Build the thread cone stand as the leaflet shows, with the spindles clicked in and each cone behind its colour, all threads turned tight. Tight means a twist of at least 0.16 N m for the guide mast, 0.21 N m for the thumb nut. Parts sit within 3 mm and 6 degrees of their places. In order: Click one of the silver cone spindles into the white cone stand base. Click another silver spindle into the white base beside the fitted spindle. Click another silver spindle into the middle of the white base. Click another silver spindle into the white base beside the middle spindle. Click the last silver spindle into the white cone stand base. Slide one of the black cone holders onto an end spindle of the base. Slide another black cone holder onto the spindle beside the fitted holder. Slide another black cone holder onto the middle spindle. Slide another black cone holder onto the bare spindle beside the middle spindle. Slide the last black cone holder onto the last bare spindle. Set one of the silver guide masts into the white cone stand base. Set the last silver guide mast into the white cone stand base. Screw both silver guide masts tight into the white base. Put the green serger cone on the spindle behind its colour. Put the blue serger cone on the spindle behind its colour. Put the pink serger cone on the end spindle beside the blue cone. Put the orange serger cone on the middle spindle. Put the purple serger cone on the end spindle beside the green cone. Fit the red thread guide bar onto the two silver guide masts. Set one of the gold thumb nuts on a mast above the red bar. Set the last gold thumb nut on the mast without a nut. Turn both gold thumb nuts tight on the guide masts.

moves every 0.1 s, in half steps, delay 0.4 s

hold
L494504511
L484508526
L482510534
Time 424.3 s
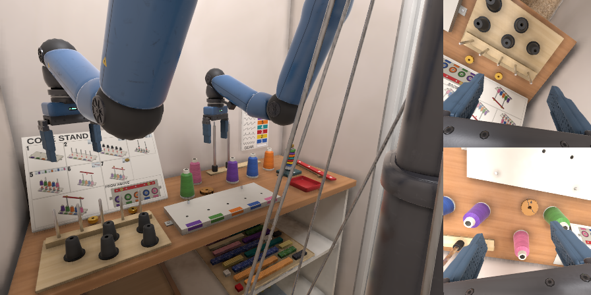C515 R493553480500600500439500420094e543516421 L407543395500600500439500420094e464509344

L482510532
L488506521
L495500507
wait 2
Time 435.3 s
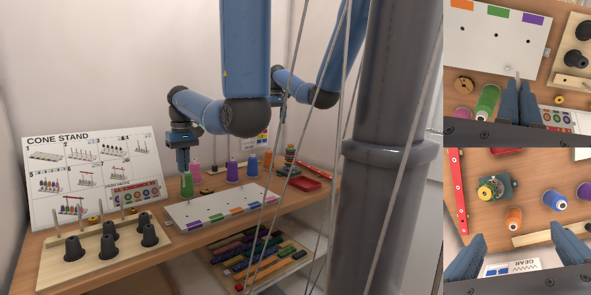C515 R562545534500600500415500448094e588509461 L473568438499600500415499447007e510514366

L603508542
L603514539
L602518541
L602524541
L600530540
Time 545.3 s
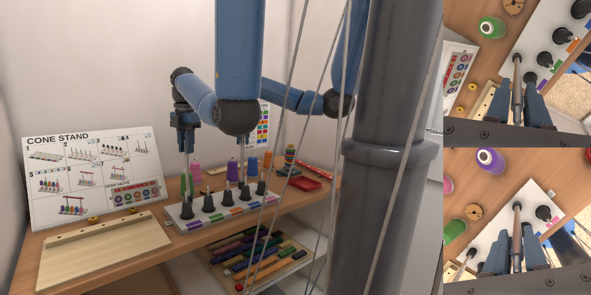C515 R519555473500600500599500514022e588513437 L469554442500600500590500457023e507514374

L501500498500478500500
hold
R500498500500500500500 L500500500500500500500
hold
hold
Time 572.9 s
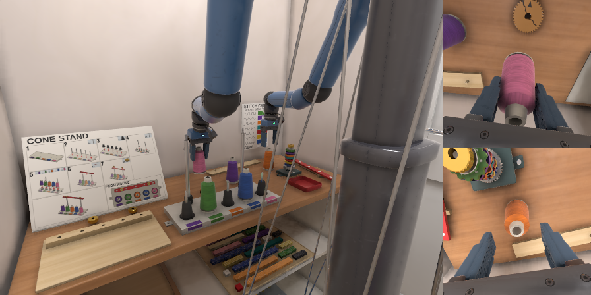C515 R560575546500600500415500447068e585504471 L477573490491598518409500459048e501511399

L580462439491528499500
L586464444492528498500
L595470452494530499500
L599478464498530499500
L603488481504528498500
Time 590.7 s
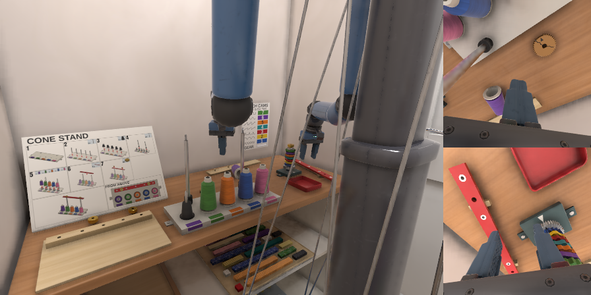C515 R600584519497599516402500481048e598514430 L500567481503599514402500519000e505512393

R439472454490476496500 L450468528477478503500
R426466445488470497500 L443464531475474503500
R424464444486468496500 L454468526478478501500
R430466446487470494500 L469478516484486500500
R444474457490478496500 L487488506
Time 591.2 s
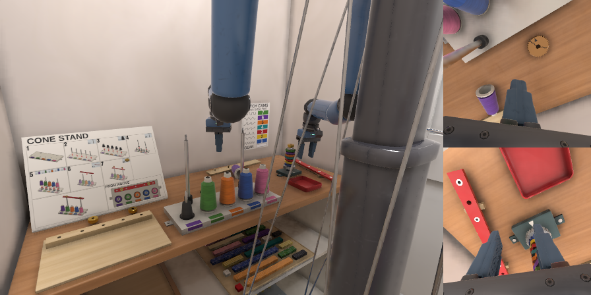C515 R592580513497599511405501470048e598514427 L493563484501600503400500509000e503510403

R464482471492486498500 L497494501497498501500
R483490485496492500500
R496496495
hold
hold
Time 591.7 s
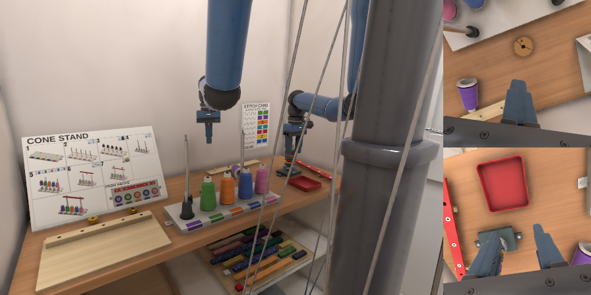C515 R576572500500600501414501449048e600514424 L486558488501600491400500497000e499505415

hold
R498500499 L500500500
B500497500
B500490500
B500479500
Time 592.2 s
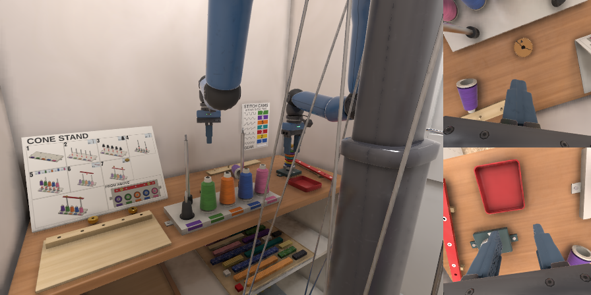C515 R575572500500600500415500448048e601514424 L486558488501600491400500497000e499505415

B501468500
B501459500
B501453500
B501449500
B501449500
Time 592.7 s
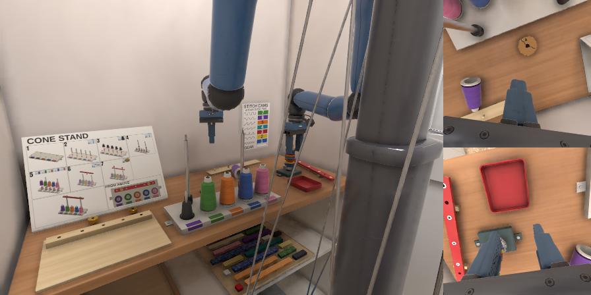C515 R581571503501600500415501448048e607514428 L492558492501600491400501497000e506505419

B501451500
B501455500
B501461500
B501469500
B500480499
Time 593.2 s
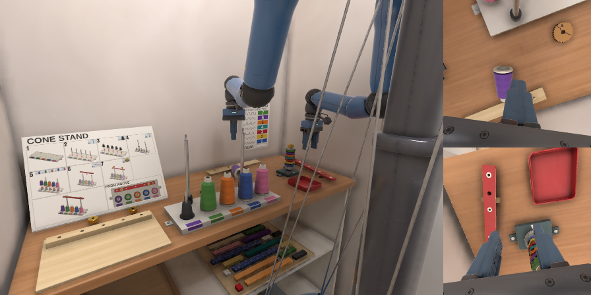C515 R605572519500600500415500448048e630514443 L517558508500600490400500497000e529505434

B500490499
hold
hold
hold
hold
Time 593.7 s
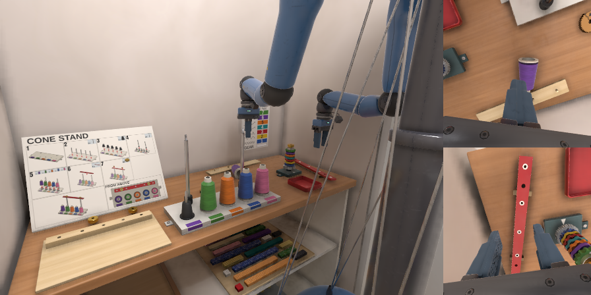C515 R619572527499600500415499448048e643514451 L530558516500600490400500497000e542505442

hold
B500500500
R502506501 L502504501
R498516499e500518500 L498518499e500518500
R497532498e500536500 L497534498e500536500
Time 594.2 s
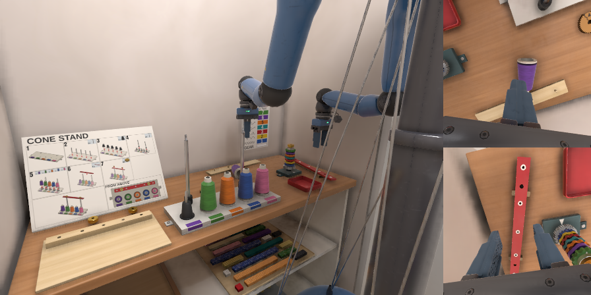C515 R617572526500600500415500448048e643514451 L528558515501600491400500497000e541505442

R498546499e500544500 L499546497e501544498
R500550500e500540500 L500550500e501542498
R502546501e500540500 L502546501e500540500
R503542499e500540500 L502540501e500540500
R501538498e500540500 L500538500e500540500
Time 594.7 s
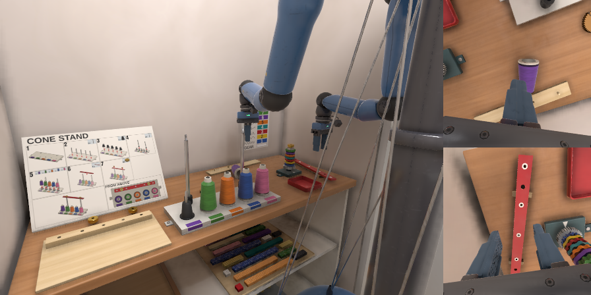C515 R617579526500600500415500448048e643520451 L528565515501600491400500497000e541511442

R498538499e500540500 L498540499e500540500
R498538499e500540500 L498538499e500540500
R500532500e500540500 L500532500e500540500
R500520500e500534500 L500520500e500534500
hold
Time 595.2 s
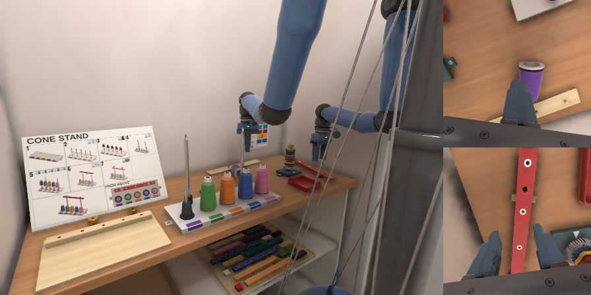C515 R617591526500600500415500448048e643531451 L528577515500600491400500497000e541522442

hold
hold
hold
hold
R491490523509510505500 L485500509491492499540
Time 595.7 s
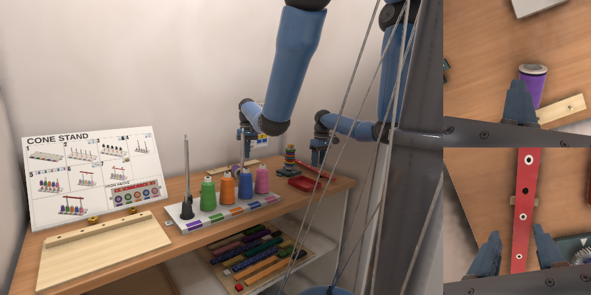C515 R617595527500600500415500448048e643538451 L528581515500600491400500497000e541528442

R480482544518522509500 L468500518482482499540
R475490557526530511500 L459504522482480499540
R473504556528530512500 L461514518485482498540
R481516540523522509500 L472518511489488498540
R490522520515514507500 L485518505496494500540
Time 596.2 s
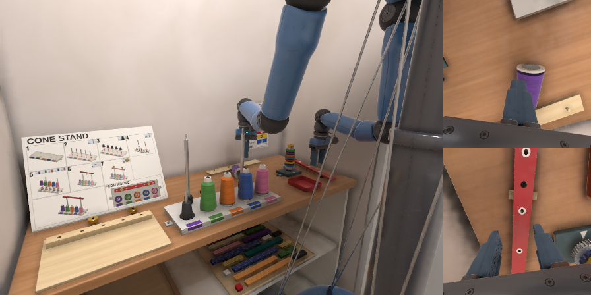C515 R615593531497600507411500455048e642538451 L525581517502599484400500491000e539525448

R499516506 L496512500499498502540
R500504500
hold
hold
R500500500
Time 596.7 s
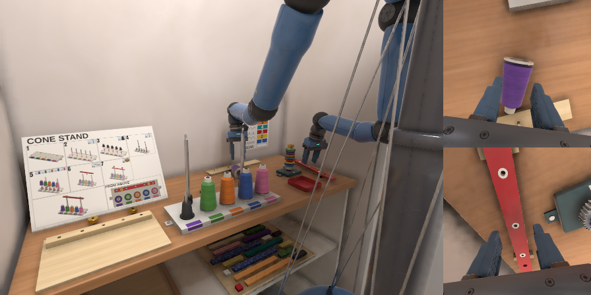C515 R611597540492597524404500471048e643537451 L518586520505597476402500481057e535518457

hold
hold
L498500499
hold
hold
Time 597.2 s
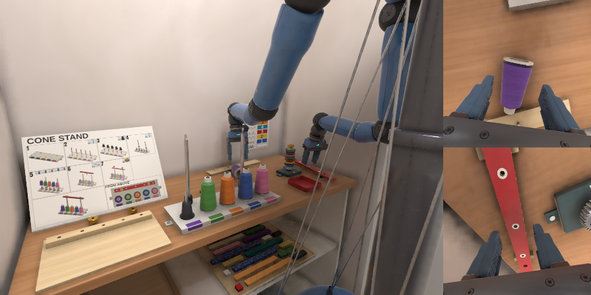C515 R611597540492597524404500471048e643537451 L519586520504597476402500481068e535519457

L500500500
hold
L501510498
L503530499
L502546501
L502554501
L502554501
L502546501501500498500
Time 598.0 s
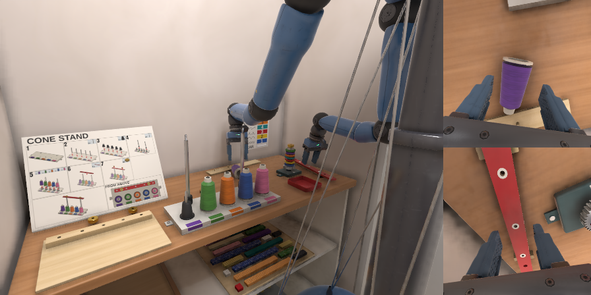C515 R611597540492597524404500471048e643537451 L518588520504597476402500481068e535518457

L500530500501500498494
L500512500
hold
L500498500500500500494
hold
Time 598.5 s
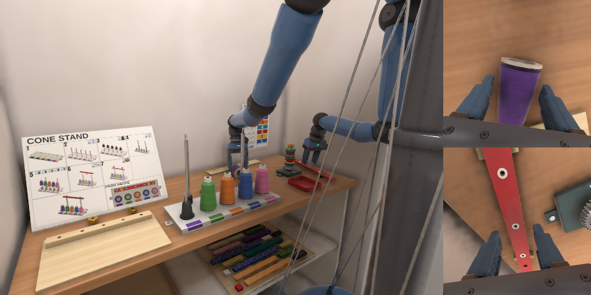C515 R611597540492597524404500471048e643537451 L519601520505597476402500481068e533514462

L500500500500500500494
hold
L500500500500500500494
hold
hold
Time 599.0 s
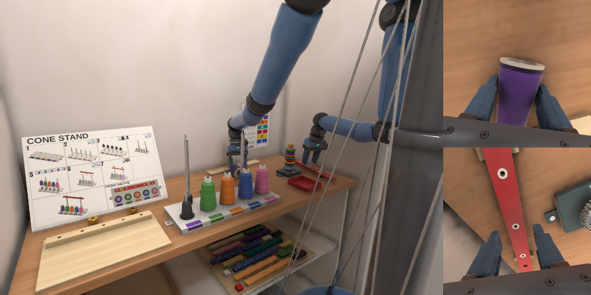C515 R611597540492597524404500471048e643537451 L519602520505597476402501481053e533513462

L500486500
L500464500
L495440497502500501500
L486424492502502501500
L469420481506502501500
L447422472511500502500
L430430465512500503500
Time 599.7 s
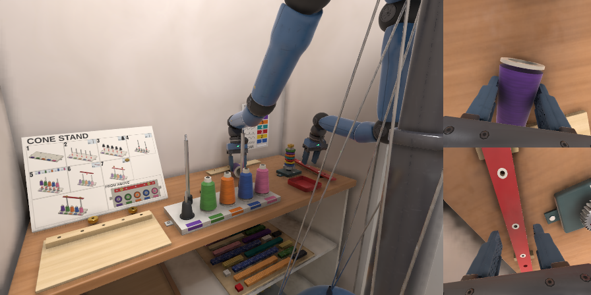C515 R611597540492597524404500471048e643537451 L519597520505597476402501481053e534517458

L422438459515502502500
L417446456517502503500
L413450454517502503500
L414452452518502504500
L414456452518502504500
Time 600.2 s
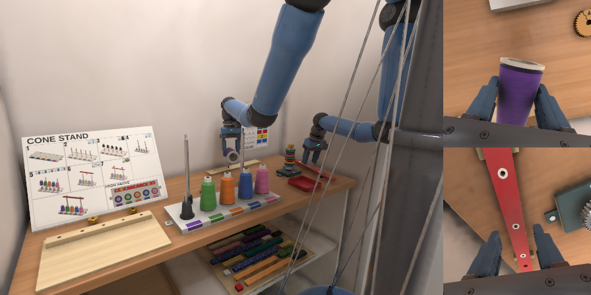C515 R611597540492597524404500471048e643537451 L506576513503599486402500482053e531525445

L416460446518500504500
L417462445521500504500
L420466439523498505500
L420468435523498505500
L424470433525498506500
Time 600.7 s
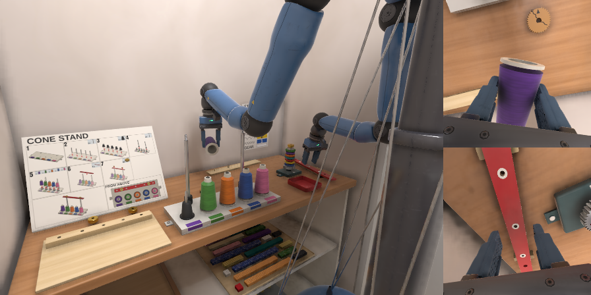C515 R611597540492597524404500471048e643537451 L482563501500600504401501484053e525529434

L426474429525496506500
L428476426525494506500
L430480422525494506500
L436484421527494505500
L441484417531494507500
